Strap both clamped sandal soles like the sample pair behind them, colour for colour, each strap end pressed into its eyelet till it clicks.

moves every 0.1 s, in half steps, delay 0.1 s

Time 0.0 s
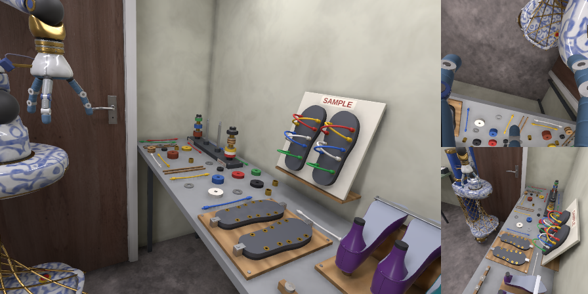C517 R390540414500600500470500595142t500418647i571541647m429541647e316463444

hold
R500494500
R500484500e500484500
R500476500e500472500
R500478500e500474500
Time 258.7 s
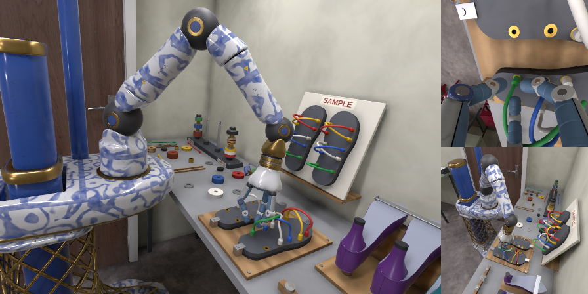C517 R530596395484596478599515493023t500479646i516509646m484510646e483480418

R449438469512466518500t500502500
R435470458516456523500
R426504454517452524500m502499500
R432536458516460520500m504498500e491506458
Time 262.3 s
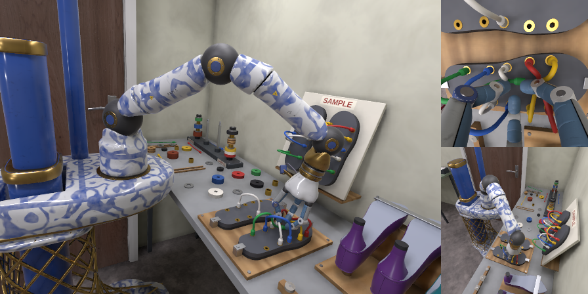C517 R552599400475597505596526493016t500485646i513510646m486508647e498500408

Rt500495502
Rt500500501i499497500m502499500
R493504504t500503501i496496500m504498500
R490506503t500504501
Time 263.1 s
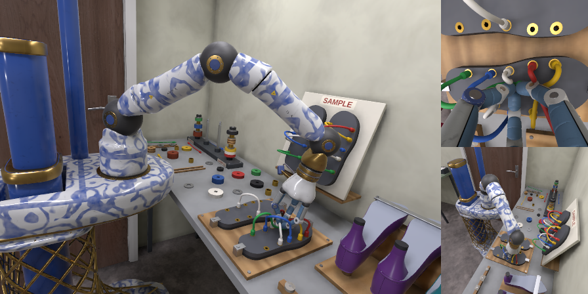C517 R551600400475597505596526493002t500493646i507506647m491505647e497499408

Rt500504501i496495500m505497500
R496498501t500505500i495494499m506496499
R492472499t500505499i494494498m508495498
R483444495t500506497i491492495m510494495
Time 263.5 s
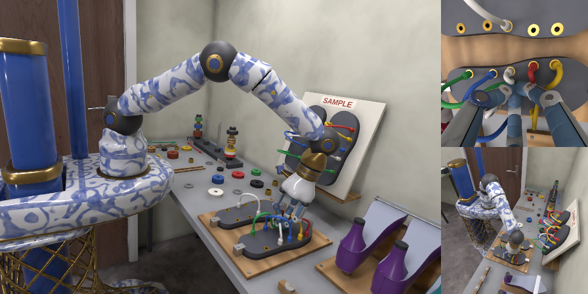C517 R550599400475597505596526493000t500495648i506506649m492505649e497498408

R473418489t500518489i476484482m524486482
R466408481t500531477i463477464m537478464
R464428475500512500500t500538468i457473448m543475449
R466454474498528501500
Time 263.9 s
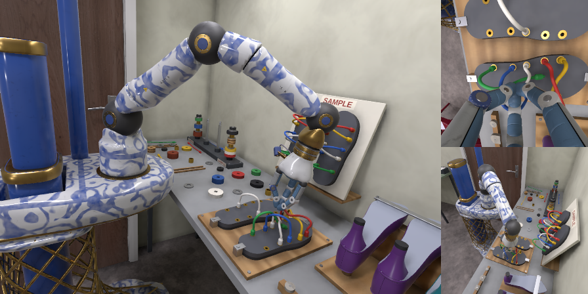C517 R545583398475597505597525493000t500496647i504505649m494504648e490488409

R474478477497540503500
R480492482495544504500t500498499i500497498m502499498
R486498486495546504500i501498498
R489498486495548504500t500498499i500498498m502499498
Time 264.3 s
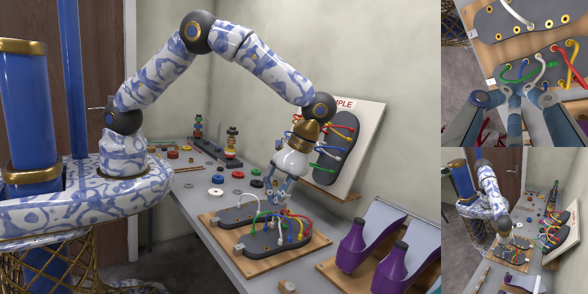C517 R539579394476597510590526465000t500495647i505505649m493504648e484483408

R489498486495548504500t500513492i482489487m519490487
R490500488497548505500t500509496i488492493m513494493
R491502486497548505500t500504498i495496497m507497497
R493502485497548505500
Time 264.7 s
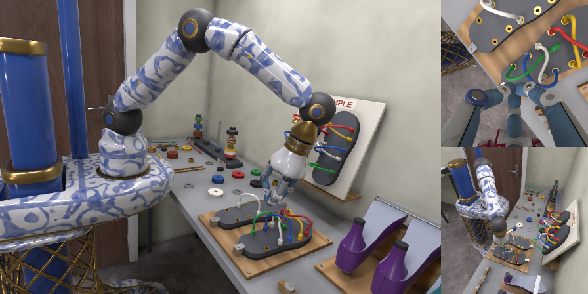C517 R537579391477596515572527436000t500494646i505505647m493504648e483482408

R493502488497546505500t500503498m506497497
R493502488498546507500
R496504488496548508500
R497506487496548508500
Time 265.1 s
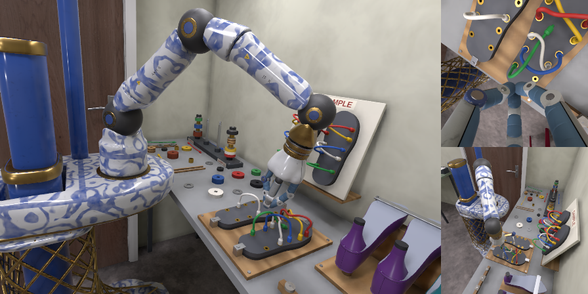C517 R536579388479596520545528415000t500493647i506505648m493504648e483483407

R496508488496546508500e501508489
R496510488498546510500
R497512487498546510500
R500516487498548510500
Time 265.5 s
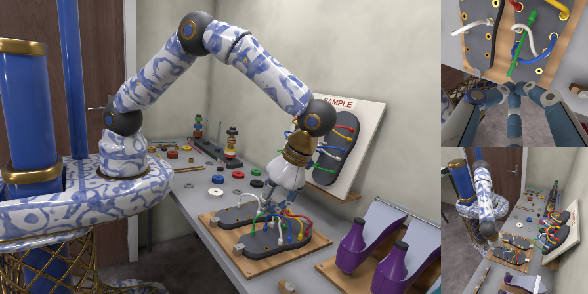C517 R535581386480595525512528405000t500493646i506505648m493504648e484484405

R499522486498546510500
R499530486499546511500m506498497
R500536487499544511500
R501542489499538511500
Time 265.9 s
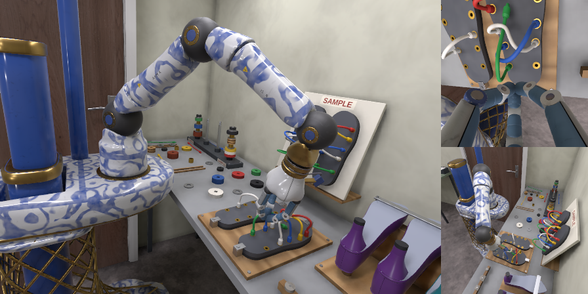C517 R535586383482594530478526406000t500493646i506505648m493504648e486488404

R503548487498524507500
R504548489500512503500
R503532495
hold
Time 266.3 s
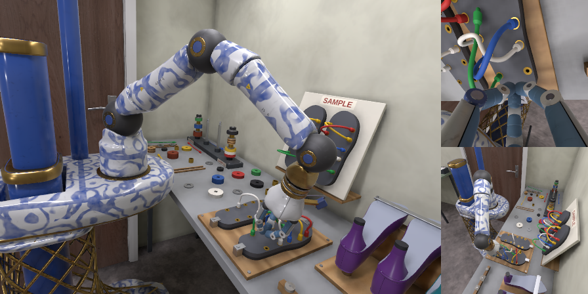C517 R536596381482593533462524411000t500493646i506505648m493504648e490494401

R500500500
Rt500503498
hold
R500496500t500499499i499499498m502501498
R500494500t500490500i507504499m494505499
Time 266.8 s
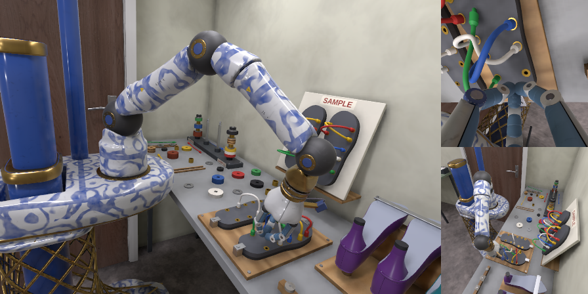C517 R536597381483593533462524411000t500493646i506505648m493504648e491494401

R500486500t500485500i512507499m488508499
R500476500m489508500
R498470501t500494500m492505500
R498468501m497502500
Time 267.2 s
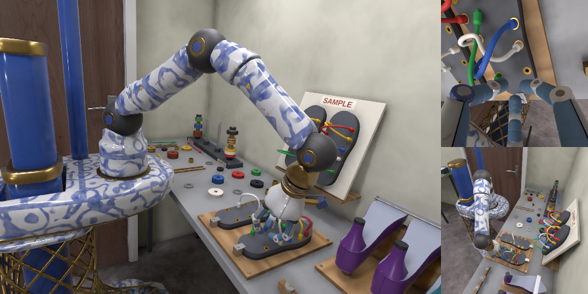C517 R536594381483593533462524411022t500480646i515510646m484510647e490493401

R500468500i501500500m499500500
R500470500m500499500
R500482500t500501500i500499500
Rm501499500
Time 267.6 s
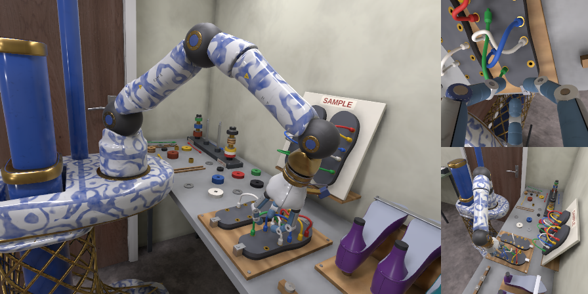C517 R535587381483593533462524411027t500478646i518511647m481512647e488490402

R500498500m501499500
Rm501499500
R500496500499498498500t500502500i498498500m502498500
R500488503501494492500t500502499i496497498m504497498
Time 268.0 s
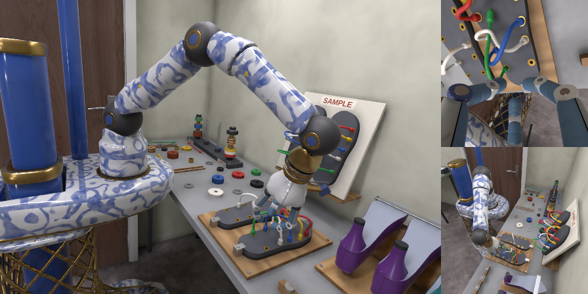C517 R536586381483593533462524411025t500480646i518511646m482511647e488490402

R497476505502488483500t500509496i488493494m512492494
R492474506503480469500t500501500i498499499m502499499
R492478509503472459500t500505498i493496497m507496497
R490484510502468455500t500496503i506503504m494504504
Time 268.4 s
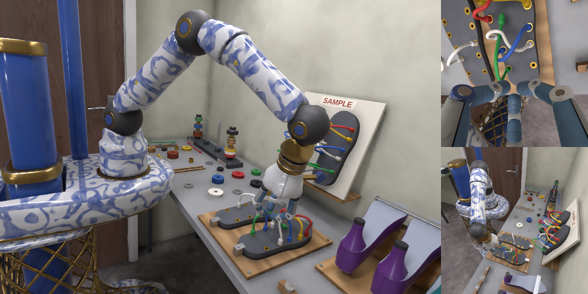C517 R535582382494594532477530408011t500484645i511506644m489506644e483484403

R492486512499468454500t500497502i505503503m495503503
R490488510498468453500
R490490510495468453500
R490492510492470452500
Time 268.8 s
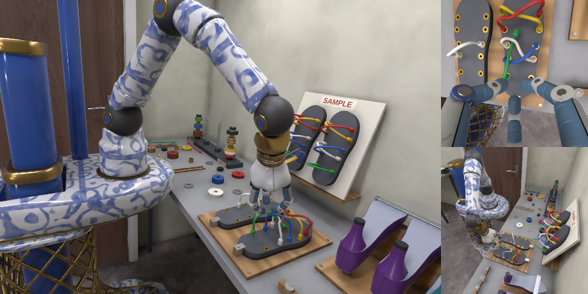C517 R534580385518593533509531405019t500482646i515509646m485509647e470475403

R492494512489470452500
R492496512489470452500
R492496509488470453500
R492498509485470453500
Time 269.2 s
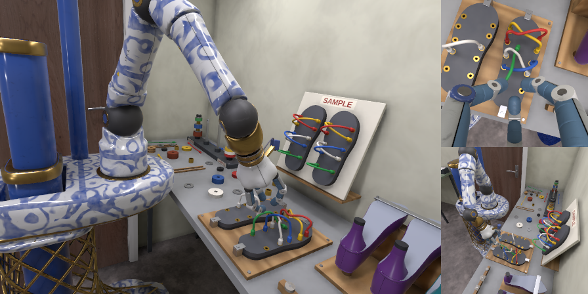C517 R533579387542585532538516409020t500482647i516509646m485509647e459470401

R493500511482472453500e455498467
R490502510479474452500
R491504508478476454500
R494506508477478457500
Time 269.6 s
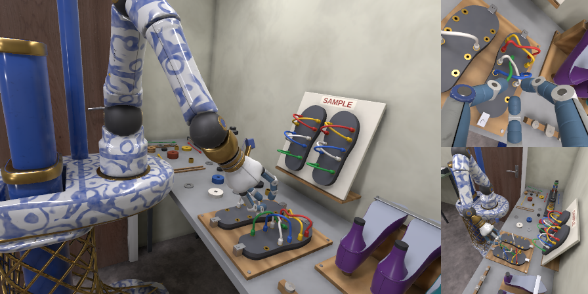C517 R532578389562572531555488417020t500482647i516509646m485509647e450469396

R495508507477482459500
R497510505482486468500
R498512504485490476500
R498510501491494486500
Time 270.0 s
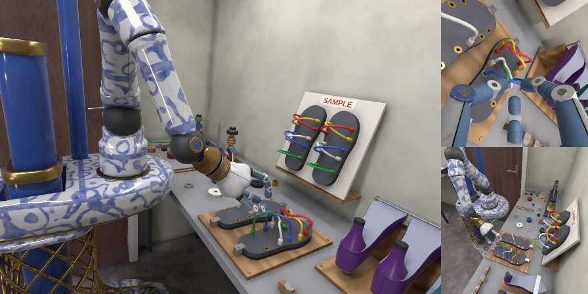C517 R531580391576558530558462427020t500482647i516509646m484509647e445473387

hold
hold
hold
R508510504
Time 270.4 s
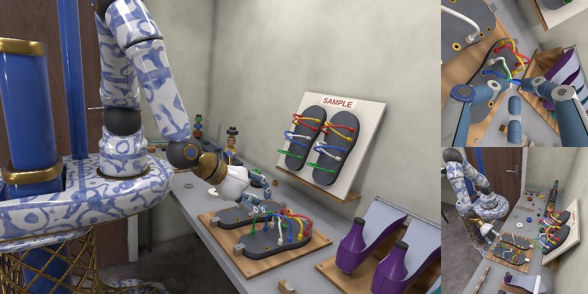C517 R531581391577556530557458429020t500482647i516509646m484509647e445474384

R514522507
R519528508
R519528508502498499500
R516526507
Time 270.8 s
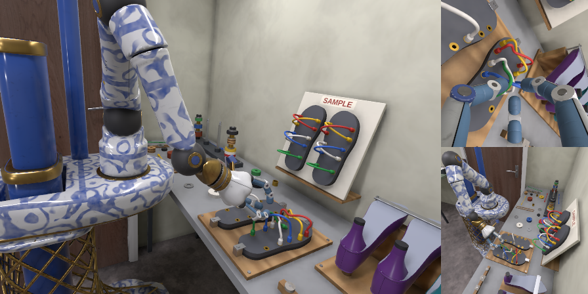C517 R534585392577556530557458430020t500482647i516509646m484509647e448477381

R512522505501500502500
R505514503
hold
hold
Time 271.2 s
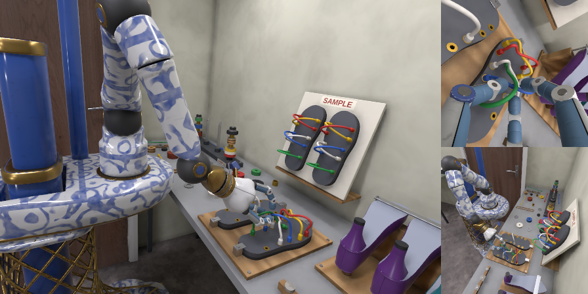C517 R536589393577556531558459430020t500482647i516509646m484509647e451481378

R500498500
hold
hold
R500498500
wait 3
Rt500505500i496498500m504497500
hold
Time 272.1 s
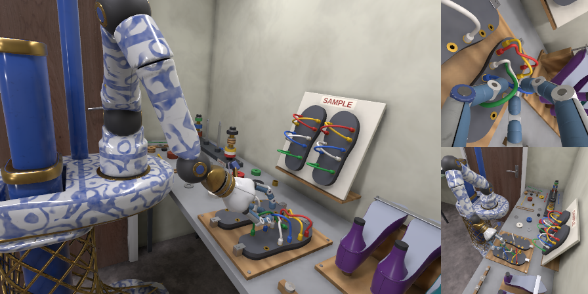C517 R536589393577556531558459429020t500482647i516509646m485509647e451481378

Rt500505500i496497500m505497500
Rt500505500i496497500m505497500
Rt500505500i496497500m505498500
Rt500505500i495498500m505497500
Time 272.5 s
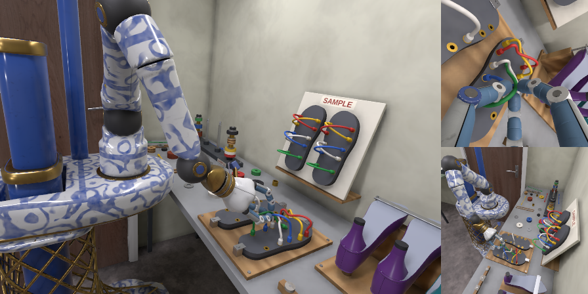C517 R536589393577556531558459429008t500489647i511506647m490505647e451481378

Rt500505500i495498500m506497500
Rt500506499i494497499m506496499
Rt500508499i493496499m503498498
Rt500504498i493496498
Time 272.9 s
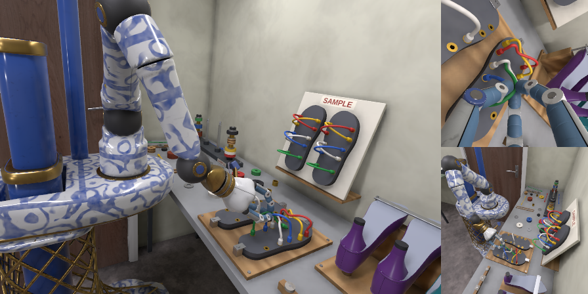C517 R536589393577556531558459429004t500490649i509505648m491505649e451481378

hold
Rt500508496i492495495m510493495
Rt500512495i488493493m514492493
Rt500515493i485491490m517490490
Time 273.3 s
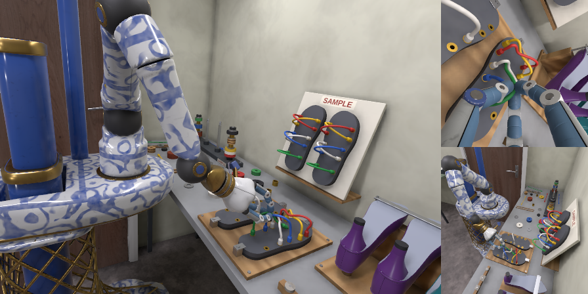C517 R536589393577556531558459429004t500490649i507504649m490506649e451481378

R502498499
hold
hold
hold
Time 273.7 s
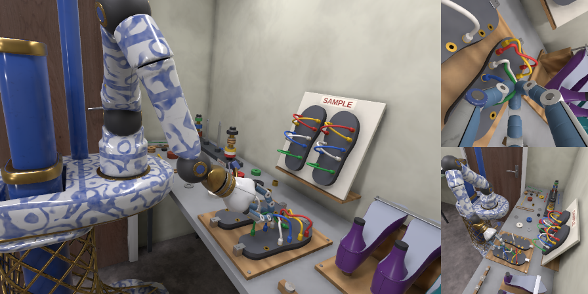C517 R536589393577556531558459429003t500491649i507505649m491506649e451481378

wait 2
R500498500500494500500
R499498498500486500500
R497498497498476501500
R496498495497468503500
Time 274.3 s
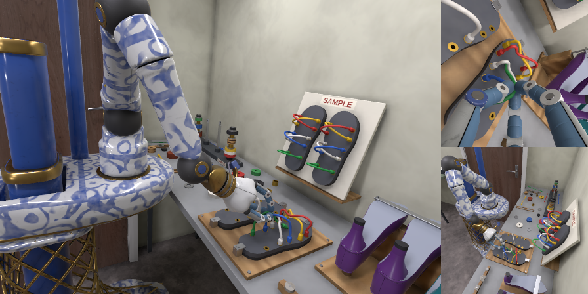C517 R536588393576556534561459432003t500491649i507505649m491506649e451482377

R496498495497464503500
R496498495498462504500
R496500498498462504500
R494500499497460503500
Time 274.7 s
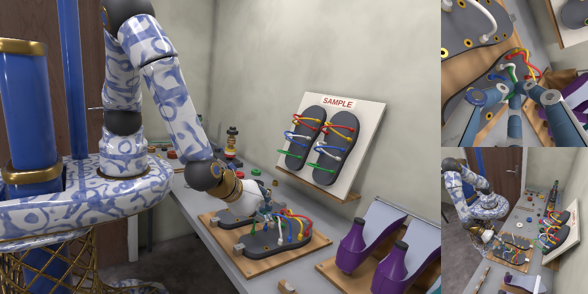C517 R535588392564558550576459450003t500491649i507505649m491506649e454483377

R494500499497462503500
R493500498497462503500
R494500499497462503500
R494500499497462503500
